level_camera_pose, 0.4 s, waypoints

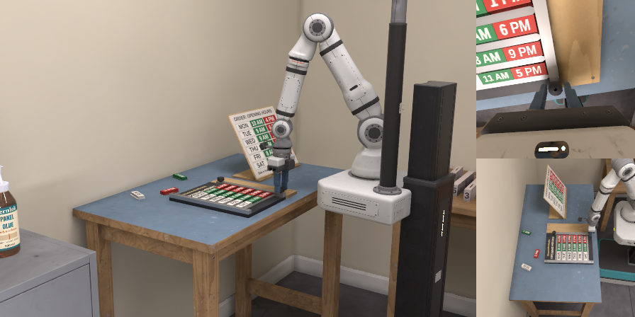R 159 624 2114, 0 100 0, 62 0 78, 35. Base. Camera 669, 0 24 97, 100 0 0
R540656778500600500562500578035 B500500500

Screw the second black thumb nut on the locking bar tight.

R540656778500600500564500577000
